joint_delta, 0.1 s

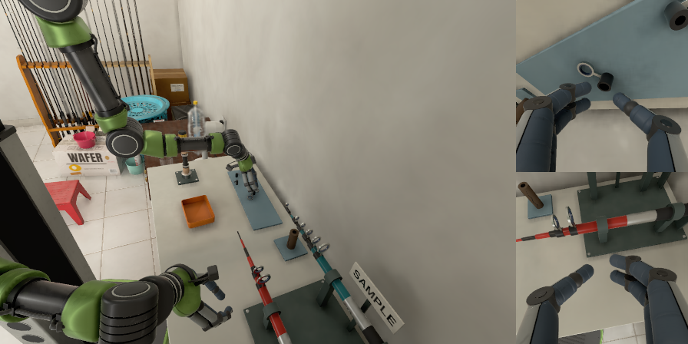R joints 13 -13 116 52 -91 53, 482 -180 177, 61 16 -78, 28 -96 2, 20, tips 0 -19 145, 12 18 146, -12 17 147. L joints 21 4 82 -15 -53 -104, 562 366 44, 41 -29 -87, 19 95 -23, 27, tips 0 23 145, 12 -22 146, -12 -21 146. Torso joints 707. Base. Camera 512 -446 747, 5 79 -61, 100 0 9

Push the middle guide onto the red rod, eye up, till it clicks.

R500500500500500500501t500500500i500500500m500500500 L504502477509530489492t500494500i500506500m500506500 B500500500
